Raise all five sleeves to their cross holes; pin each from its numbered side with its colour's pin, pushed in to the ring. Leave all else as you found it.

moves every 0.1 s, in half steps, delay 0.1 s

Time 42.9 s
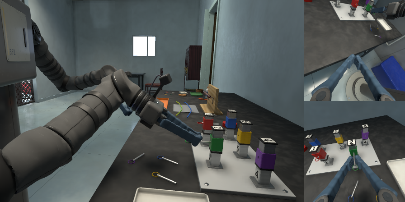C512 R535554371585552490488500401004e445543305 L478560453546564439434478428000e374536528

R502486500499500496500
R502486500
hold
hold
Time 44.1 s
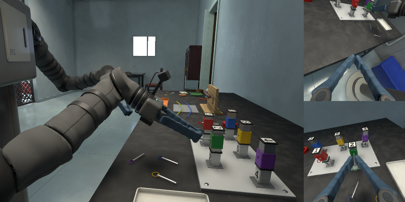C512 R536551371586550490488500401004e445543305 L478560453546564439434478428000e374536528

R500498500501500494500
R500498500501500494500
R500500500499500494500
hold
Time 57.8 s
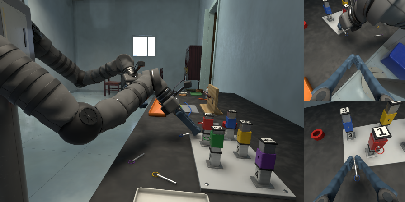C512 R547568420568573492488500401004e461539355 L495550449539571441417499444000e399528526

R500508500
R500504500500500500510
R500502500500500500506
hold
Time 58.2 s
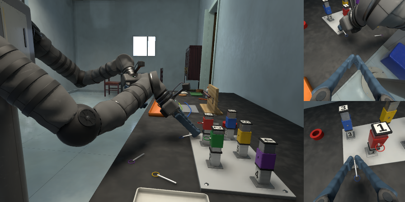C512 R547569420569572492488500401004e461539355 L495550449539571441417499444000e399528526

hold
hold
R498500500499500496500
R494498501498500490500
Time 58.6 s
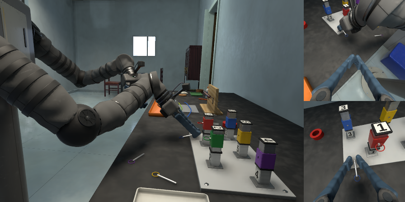C512 R547569420569572492488500401012e460539355 L495550449539571441417499444000e399528526

R488496503498500484500
R484494502497500478500
R482496502497500476500
R484496502497500478500
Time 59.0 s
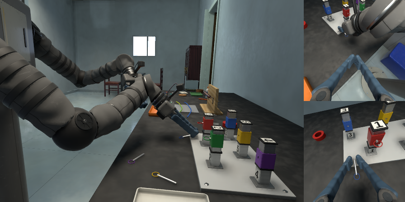C512 R545568420577563491488500401012e458542352 L495550449539571441417499444000e399528526

R486500501497500480500
R488500501497500480500
R486502503497498478500
R484504504497498476500
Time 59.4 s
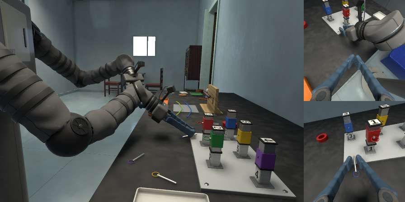C512 R542568420584553490488500401012e456544350 L495550449539571441417499444000e399528526

R482506502497498476500
R484506502497500478500
R488506501497500480500
R492508502498500482500
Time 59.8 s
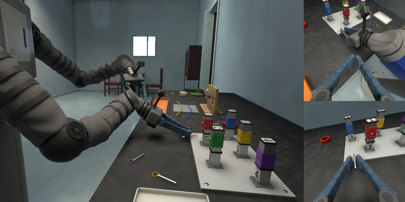C512 R539569421590542489489500401012e454546349 L495550449539571441417499444000e399528526

R494510501499500486500
R496508501500500490500
hold
R500502500499500496500
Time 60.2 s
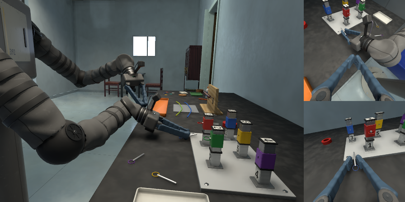C512 R539570421593535489489500401012e453547348 L495550449539571441417499444000e399528526

hold
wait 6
R500502500500500500488
hold
hold
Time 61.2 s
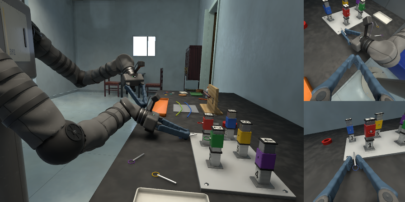C512 R539570421593534489489500401012e453547348 L495550449539571441417499444000e399528526

hold
hold
hold
R500494498
R500484498500500502500
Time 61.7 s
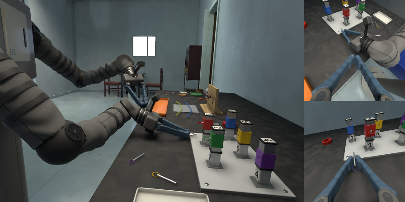C512 R539570421593534489489500401004e453547348 L495550449539571441417499444000e399528526

R502470500501500506500
R504458501501500514500
R511452502503500522500
R519450502503500530500
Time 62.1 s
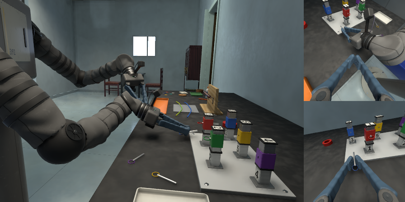C512 R539564421591541490489500401004e454546349 L495550449539571441417499444000e399528526

R539454501503498532500
R569458496502498528500e552452519
R593468493503500522500
R602476489503500514500
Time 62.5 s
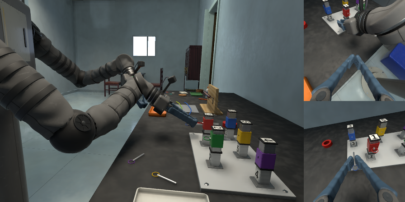C512 R549557420583555491489499401004e461539352 L495550449539571441417499444000e399528526

R588484490502500510500
R566488491
R540492495
R520496497
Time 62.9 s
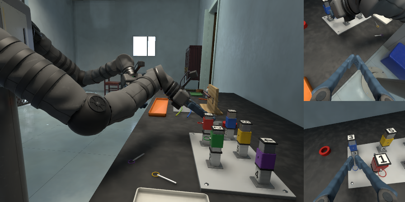C512 R562555419580559491489500401004e468531354 L495550449539571441417499444000e399528526

hold
hold
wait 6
R504500499
R508498498500500502500
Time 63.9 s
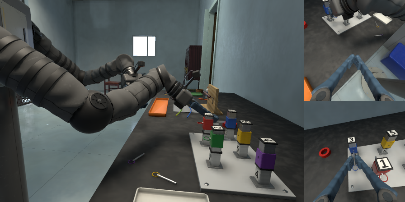C512 R563555419580559491489500401004e468531354 L495550449539571441417499444000e399528526

R510498498
R510498498
hold
R506500501
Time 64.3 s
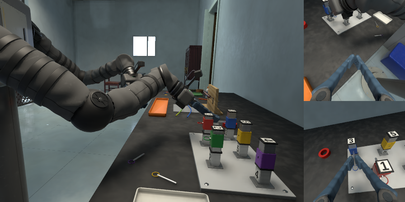C512 R564554418580560491489500401004e469530354 L495550449539571441417499444000e399528526

hold
hold
R500500500
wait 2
R500498500499500496500
R500498500500500492500
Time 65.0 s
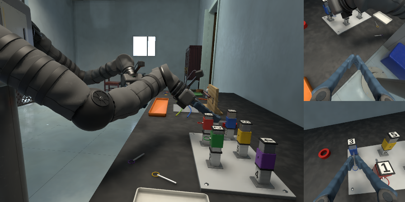C512 R565554419580560491489500401004e469530354 L495550449539571441417499444000e399528526

R500498500500500490500
R500498500499500488500
R500496500497500488500
R500496500498500490500
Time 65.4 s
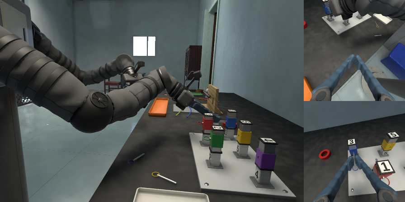C512 R565554419583555491489500401004e468531353 L495550449539571441417499444000e399528526

R500496500498500490500
R500496500500500492500
R500492500
R500488500
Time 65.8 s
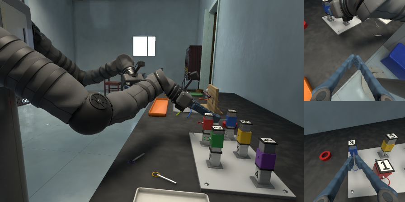C512 R565553419586550491489500401004e468532352 L495550449539571441417499444000e399528526

R500486500500500498500
R500488500
R500492500
hold
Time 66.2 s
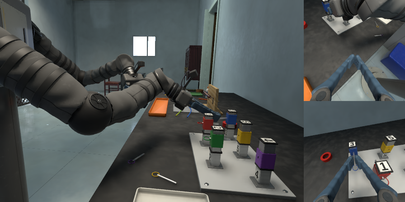C512 R565551419587549490489500401004e468531352 L495550449539571441417499444000e399528526

hold
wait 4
R500500500500500502500
R500500500501500504500
R500500500501500506500
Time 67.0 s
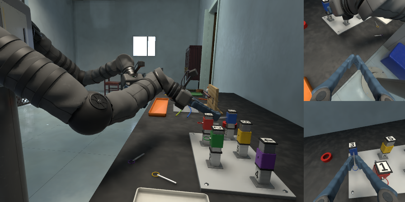C512 R565551418586550491489500401004e468531353 L495550449539571441417499444000e399528526

R500500500499500506500
R500500500500500508500
R500500500500500510500
R500500500502500510500
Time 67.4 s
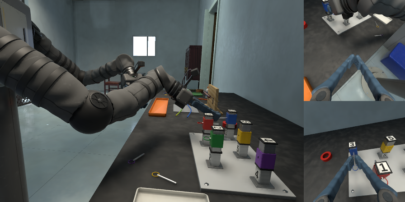C512 R565551418584553491489500401004e469530353 L495550449539571441417499444000e399528526

R500500500502500508500
R500500500501500506500
hold
R500500500499500502500
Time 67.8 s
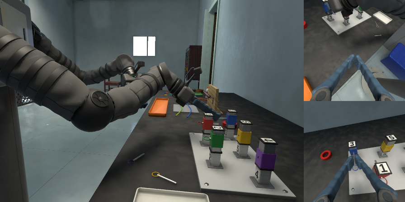C512 R565551419581558491489500401004e469530354 L495550449539571441417499444000e399528526

hold
hold
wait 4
R502500500502500500500
R504500501
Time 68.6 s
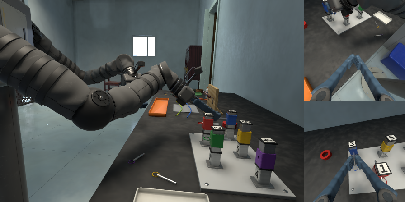C512 R565551419581558491489500401004e469530354 L495550449539571441417499444000e399528526

R506500501
R508500500
R508500498
R508500498
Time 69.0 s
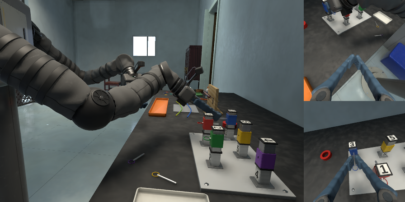C512 R566551419581558491489500401004e469529355 L495550449539571441417499444000e399528526

R508500498
R512500499
R512500499
R514498499
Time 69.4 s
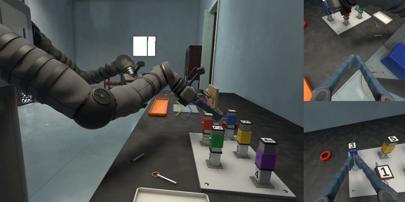C512 R567551418581558491489500401004e470528355 L495550449539571441417499444000e399528526

R512498499
R512498499
R510500500
R510500500
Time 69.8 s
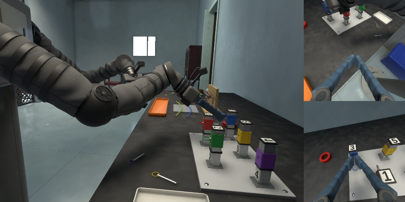C512 R569551418581558491489500401004e471527355 L495550449539571441417499444000e399528526

R510500498
R510500498
R510498498
hold
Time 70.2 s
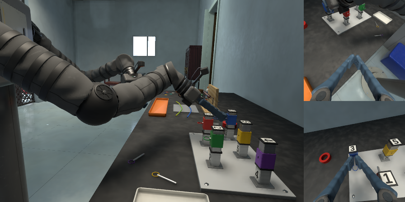C512 R570551418581558491489500401004e471526355 L495550449539571441417499444000e399528526

hold
hold
R500500500
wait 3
R500500500500500500523
hold
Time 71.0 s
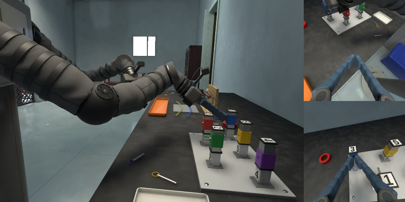C512 R571551418581558491489500401004e471526355 L495550449539571441417499444000e399528526

hold
hold
hold
R494500501
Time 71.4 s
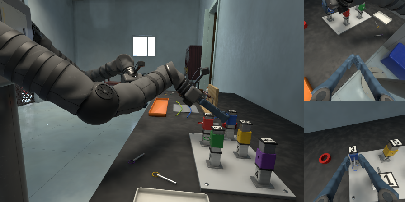C512 R571551418581558491489500401029e471526355 L495550449539571441417499444000e399528526

R484500502500500498500
R470504503501500494500
R456510504499500486500
R452516505497500480500
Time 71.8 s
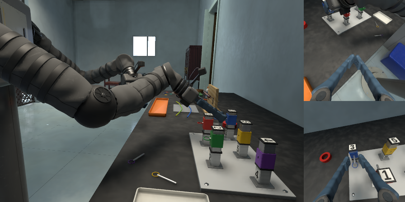C512 R566552418583555491489501401029e469530354 L495550449539571441417499444000e399528526

R452518507497500476500
R459516508497500478500
R468512505496500484500
R480508503498500490500
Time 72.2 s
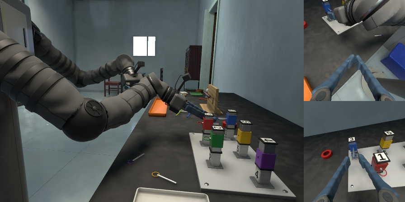C512 R559555419589545491489500401029e465536351 L495550449539571441417499444000e399528526

hold
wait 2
R500500500500500500471
R504500499
R510500498
